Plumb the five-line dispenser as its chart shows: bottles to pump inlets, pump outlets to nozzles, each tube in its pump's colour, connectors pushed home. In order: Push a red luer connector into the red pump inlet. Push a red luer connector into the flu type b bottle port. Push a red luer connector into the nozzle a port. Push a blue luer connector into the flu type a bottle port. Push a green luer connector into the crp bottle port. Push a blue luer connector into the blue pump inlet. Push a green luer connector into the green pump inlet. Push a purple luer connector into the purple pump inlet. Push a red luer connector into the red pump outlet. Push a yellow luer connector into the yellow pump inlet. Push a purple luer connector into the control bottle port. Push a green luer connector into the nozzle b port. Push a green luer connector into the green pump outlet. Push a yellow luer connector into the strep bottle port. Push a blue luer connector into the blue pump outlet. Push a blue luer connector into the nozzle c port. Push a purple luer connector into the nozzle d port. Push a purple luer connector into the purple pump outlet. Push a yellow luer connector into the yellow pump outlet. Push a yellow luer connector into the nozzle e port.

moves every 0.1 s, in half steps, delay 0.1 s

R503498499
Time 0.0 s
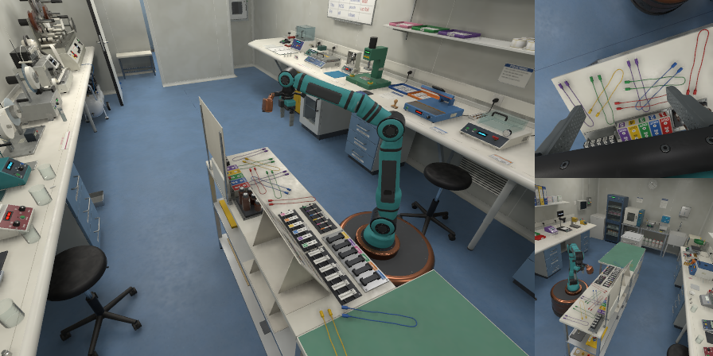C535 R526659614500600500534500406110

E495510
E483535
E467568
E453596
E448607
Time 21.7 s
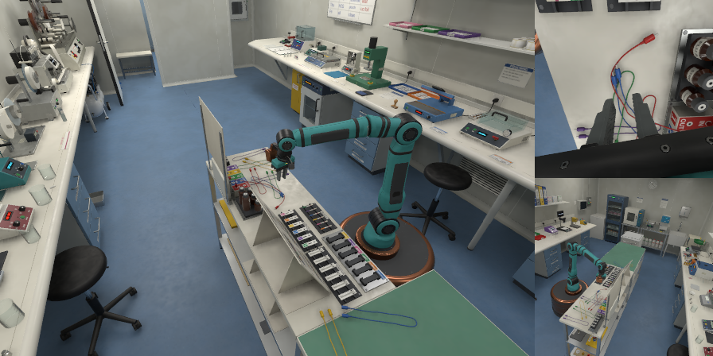C535 R516709548495600508416500446024

R492532457481582494500
R493532456478582495500
R492532456478582497500
R492532456478580500500
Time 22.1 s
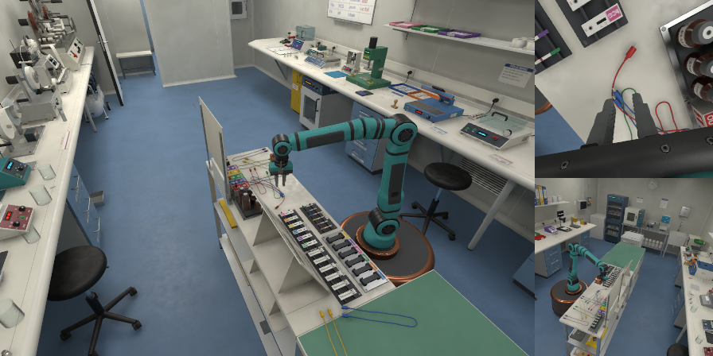C535 R515715541500600498401499487024

R491532457480580501500
R490532456480580503500
R492530459480578505500
R494528460481574507500
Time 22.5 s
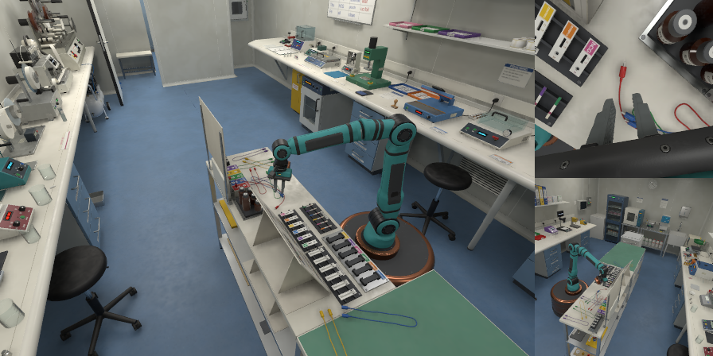C535 R513720535496599488405500530024

R496524467484562508500
R496518473488548508500
R498510482494530506500
R499504491
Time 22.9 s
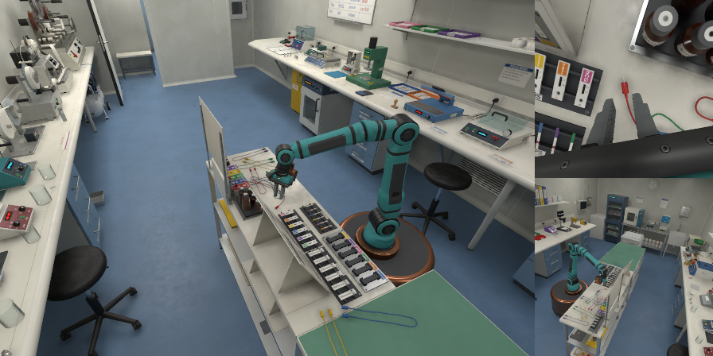C535 R512724530487598483420500559024

R502500496498506501500
hold
hold
hold
R501522502
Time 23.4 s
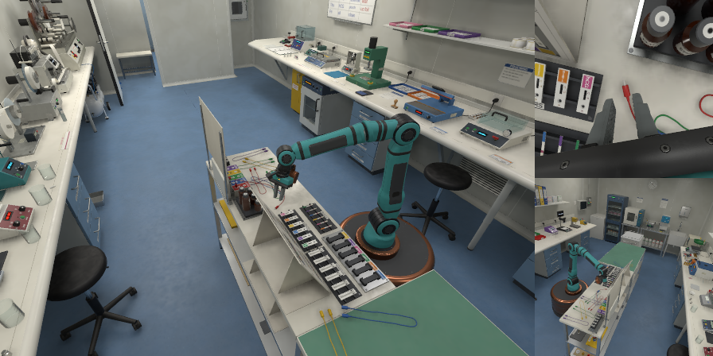C535 R512725529486597482422500563024

R500546500
R498568501500502500500
R498572501
R500562500
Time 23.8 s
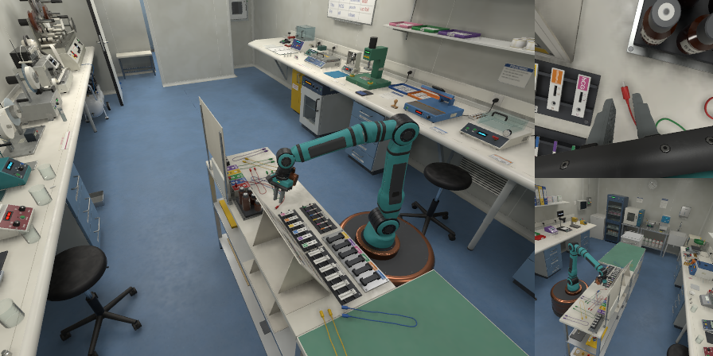C535 R512730529486597482422500563024

R501546502
R503528500
hold
hold
